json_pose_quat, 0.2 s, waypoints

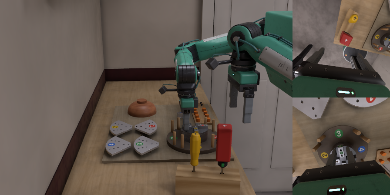R 519 61 84, -1 -1 -100, -7 -100 1, 32. L 430 418 277, 0 0 -100, 0 -100 0, 110. Base. Camera 743 1322 635, -5 -95 -32, -100 6 -2
{"right": {"position": [0.519, 0.061, 0.084], "rotation": [0.005, 0.999, -0.034, -0.004], "gripper": 0.032}, "left": {"position": [0.430, 0.418, 0.277], "rotation": [0.001, 1.000, 0.000, -0.001], "gripper": 0.110}, "base": [0.000, 0.000, 0.000]}

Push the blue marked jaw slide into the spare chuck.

{"right": {"position": [0.518, 0.060, 0.099], "rotation": [0.005, 0.999, -0.038, -0.005], "gripper": 0.036}, "left": {"rotation": [0.000, 1.000, 0.000, -0.001]}}
